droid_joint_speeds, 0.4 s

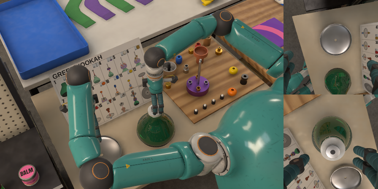R joints 140 23 -81 83 -70 87 120, 418 142 207, 0 1 -100, -87 49 0, 78, tips 0 -47 146, 12 48 147, -12 48 147. L joints 131 103 -81 103 -70 103 10, 453 405 274, 1 0 -100, 93 -36 1, 126, tips 0 75 145, 12 -74 147, -12 -74 147. Torso joints 348. Base. Camera -228 661 1231, 53 -37 -76, -63 -78 -5

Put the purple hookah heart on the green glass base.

[-0.21, 0.67, 0.12, 0.67, -0.12, -0.13, -0.51, 0.02, 0.000, -0.033, 0.001, 0.000, 0.032, 0.001, 0.000, 0.032, 0.001, 0.00, 0.00, 0.00, 0.00, 0.00, 0.00, 0.00, 0.00, 0.000, 0.000, 0.000, 0.000, 0.000, 0.000, 0.000, 0.000, 0.000, 0.000, 0.000, 0.000, 0.000]
